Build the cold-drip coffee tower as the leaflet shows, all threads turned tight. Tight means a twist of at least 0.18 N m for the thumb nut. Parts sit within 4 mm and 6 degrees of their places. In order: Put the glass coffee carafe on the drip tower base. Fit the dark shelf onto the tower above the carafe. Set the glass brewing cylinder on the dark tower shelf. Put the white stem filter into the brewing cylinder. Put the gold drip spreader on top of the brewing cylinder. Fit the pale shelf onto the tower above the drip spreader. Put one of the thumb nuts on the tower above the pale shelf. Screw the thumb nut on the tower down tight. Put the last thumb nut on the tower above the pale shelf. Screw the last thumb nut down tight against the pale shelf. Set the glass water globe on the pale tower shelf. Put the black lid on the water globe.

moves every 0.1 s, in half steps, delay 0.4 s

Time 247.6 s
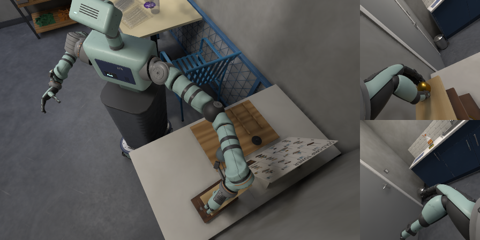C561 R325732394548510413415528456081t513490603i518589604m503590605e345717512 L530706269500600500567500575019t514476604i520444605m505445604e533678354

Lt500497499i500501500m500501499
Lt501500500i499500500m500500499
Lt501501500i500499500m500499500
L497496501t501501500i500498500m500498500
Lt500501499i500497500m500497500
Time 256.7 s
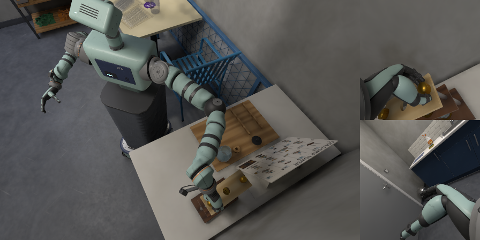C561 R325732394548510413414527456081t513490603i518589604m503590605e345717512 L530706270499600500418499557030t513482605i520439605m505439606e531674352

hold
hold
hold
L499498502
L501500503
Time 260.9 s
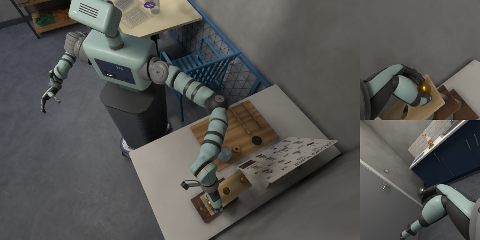C561 R324732394548510413414528456081t513490603i518589604m503590605e345717512 L530706269500600500442500581030t513482604i520439605m505440605e538672359

L497496501499448497500
hold
hold
L502494505500500500500
hold
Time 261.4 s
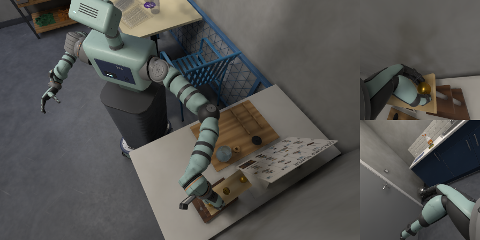C561 R324732394548510413415528456081t513490603i518589604m503590605e345717512 L530706269500600500405500531030t513482604i520439605m505440605e527674349

Lt500497500i500503500m500502500
L497498501500502500500t500495500i500505500m500504500
L499498502500504500500
L501496503500500500500t500496500i500505500m500504500
Lt500496500i500505500m500504500
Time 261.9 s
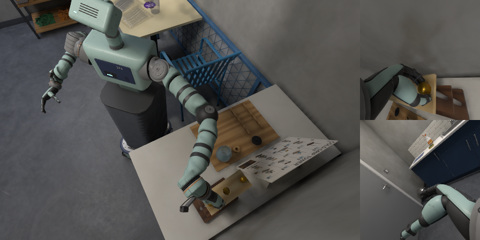C561 R324732394548510413414528456081t513490603i518589604m503590605e345717512 L530706269500600500405500530030t513482604i520440605m505440605e527674348

L500496504500500500500t500501500m500504500
L500496504500502500500t500494498i499503499m500502499
L499496502500500500500t501479493i498510496m499508496
L499496502500504500500t503467485i497516493m499513493
L500496504500534500500t504464483i497518493m499515493
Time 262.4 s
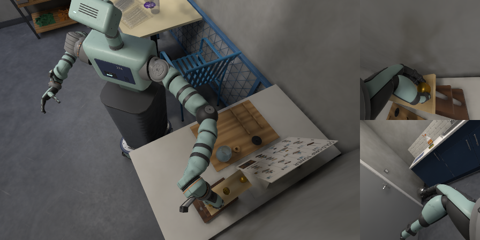C561 R324732394548510413415528456081t513490603i518589604m503590605e345717512 L530706269500600500405500531021t513478605i521445606m505445605e527674348

L501496503500566500500i497518493m500515493
L501494503499580502500
L502494501499580502500t500466483
L498494499498552499500t496469485i497518493m500512494
Lt492472487i497517494m500509496
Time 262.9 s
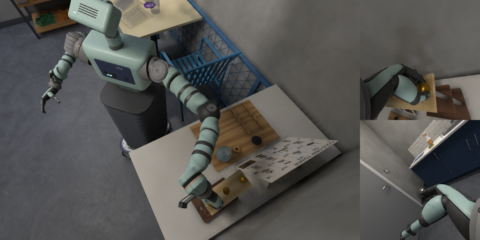C561 R324732394548510413415528456081t513490603i518589604m503590605e345717512 L530707270501600501416500554017t516476604i521446605m504447604e532673353

Lt489474489i497515495m500507497
L494494498t488476491i498514496m501505498
L497496501500500500500t487478491i498514495
Lt487478491
Lt486478491
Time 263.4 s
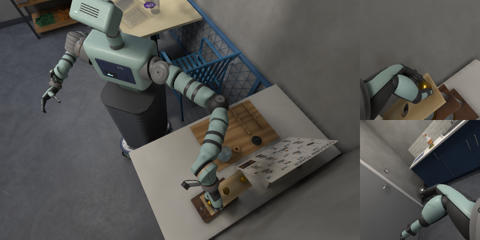C561 R325732394548510413414527456081t513490603i518589604m503590605e345717512 L530707270501600500441500581016t522475604i520445605m504449604e538672360

hold
L499496502500500500500t485477491
hold
Lt501483494i498515495
Lt512486496i498515496m499507497
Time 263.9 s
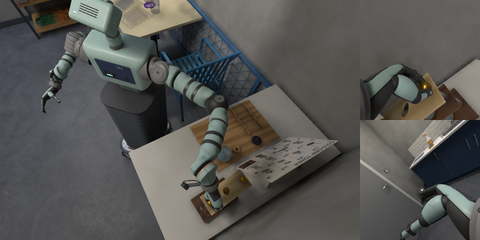C561 R325732394548510413414528456081t513490603i518589604m503590605e345717512 L531706270501600500441501581017t516476604i520444605m505449604e538672360

hold
Li497514496m499506498
L490496502t511489496i496515495m500507497
Li496516495
Lt511489496m500507497
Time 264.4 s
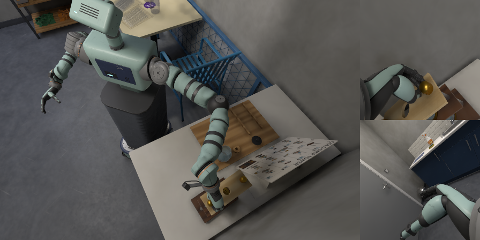C561 R325732394548510413414527456081t513490603i518589604m503590605e345717512 L532706270501600500441501580000t503461599i521447605m505453603e538672360

Lt510496499i499511496m499502499
Lt507510503i500500499m500492502
Lt508520504i500493499m500486502
Lt509521504i500493499m500487502
Lt509519503i499493499
Lt509511502m500497500
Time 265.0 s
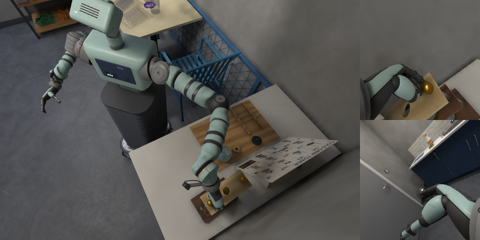C561 R325732394548510413414527456081t513490603i518589604m503590605e345716512 L532706270501600500441501581000t503462600i521447606m505452604e538672360

Lt503502501i499499500
Lt500498501
L500488500500502500500t498496500
L496478498499502502500
L496470500
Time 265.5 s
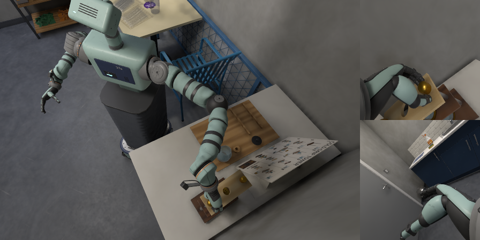C561 R324732394548510413415528456081t513490603i518589604m503590605e345717512 L530706270501600500441500581034t515486605i520439605m505440605e538672360

L497466501
L499468502
L501476503
L501486503
hold
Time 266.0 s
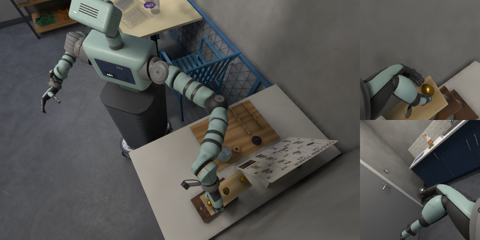C561 R324732394548510413414528456081t513490603i518589604m503590605e345717512 L530701269500600500442500581030t513482605i520440605m505440605e537671359

hold
hold
Le499506497
L497496501e496526494
L497496501500502500500e494538489
Le491544490
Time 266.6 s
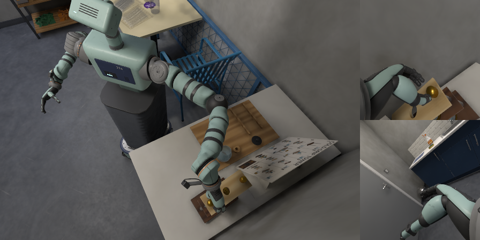C561 R324732394548510413414528456081t513490603i518589604m503590605e345717512 L530698269500600500441500581030t513482605i520440605m505440605e537670359

Le486548486
Le484546487
hold
hold
hold
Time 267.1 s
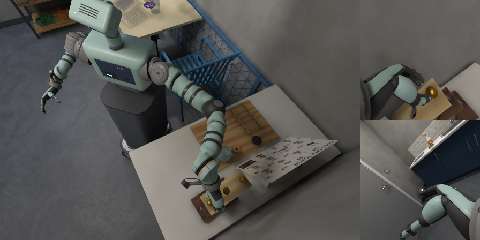C561 R324732394548510413414528456081t513490603i518589604m503590605e345717512 L530698269500600500442500582030t513482605i520440605m505440605e535680356

L508488518497494503500t500503500i500497500m500497500e512504514
L517478537493488506500t500508500i500491500m500491500
L528474557489484506500t500514500i500486500m500486500
L538476576485480509500t500517500i500483500m500483500
L542486591485478511500t500514500m500487500e565476600
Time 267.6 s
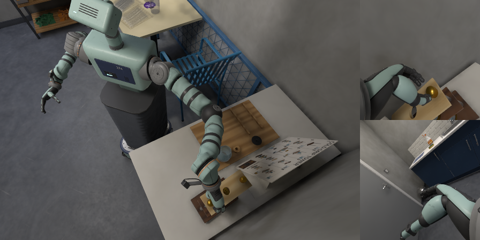C561 R324732394548510413415528456081t513490603i518589604m503590605e345717512 L531698271499600499441500580030t513482605i520439605m505439605e535683356

L542496597486478512500e553508598
L542510597486478514500e537556589
L543524596485476511500e525580586
L545536595485474509500e513586588
L542548591486476512500e501590587
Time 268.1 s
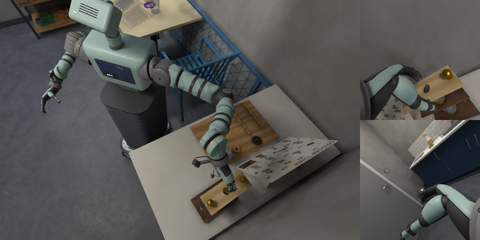C561 R325732394548510413415527456081t513490603i518589604m503590605e345717512 L540694291492598484427505568068t513501605i520420605m506420605e550681379

L540556586486478512500e487590588
L537566583487478510500e474590589
L533572577487478510500e462588586
L530580569489480511500
L527586561490480509500
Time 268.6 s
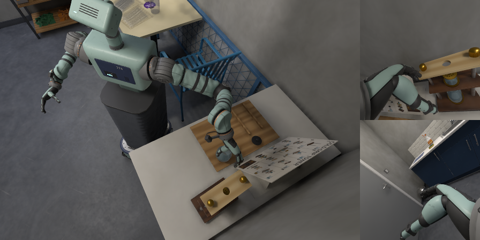C561 R325732394548510413415527456081t513490603i518589604m503590605e345717512 L552705316486593467413505549070t513502605i520420605m505419605e552706403

L525586554488482508500
L519580543491486507500
L513570531493488506500
L508552518497492503500
L502534510499496502500
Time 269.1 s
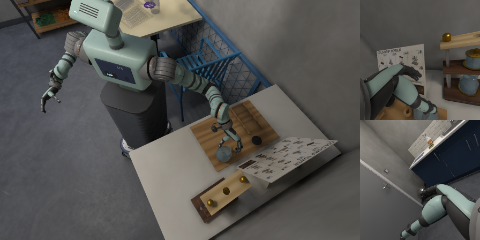C561 R325732394548510413415527456081t513490603i518589604m503590605e345717512 L561727334486587452405502532070t513502605i520420605m505419605e537728426

L501514503
L500502500
hold
hold
hold
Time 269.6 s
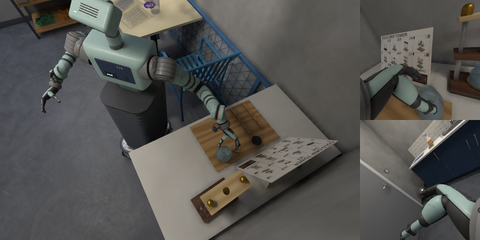C561 R324732394548510413414527456081t513490603i518589604m503590605e345717512 L563740339486585448403500526070t513502605i520420605m505419605e528735433

hold
L500498496
hold
L499496497
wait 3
L499508497498500499500
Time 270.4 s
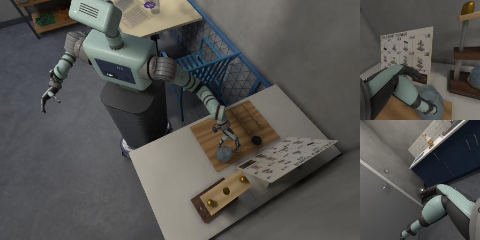C561 R324732394548510413414527456081t513490603i518589604m503590605e345717512 L563740339486585449403500526070t513502605i520420605m505419605e528735432

L498518495t500498500i500504500m500503500
L498526495t500496500i500506500m500505500
L497532497i500506500
L498528499t500496500i500506500m500505500
L500518500t500496500i500506500m500505500
L500508500i500506500m500505500
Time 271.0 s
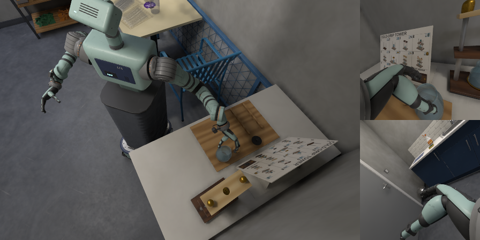C561 R324732394548510413414527456081t513490603i518589604m503590605e345717512 L563743338487584448403500525068t513501605i520422605m505420605e526736433

L498502499t500496500i500505500m500505500
Li501500500m500505500
Lt500497500m500505500
Lt500495500i500503500m500503499
Lt501483498i499511499m500508498
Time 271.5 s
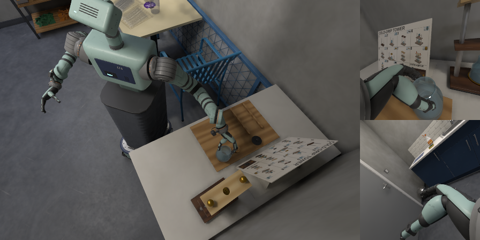C561 R324732394548510413414527456081t513490603i518589604m503590605e345717512 L563749338487584448403500526054t513496605i520430605m505428605e524738433

Lt502470495i498516498m500514496
Lt502467493i498516498m499515496
L501494498t502466492i498518497m499518495
L501488498
L498482499
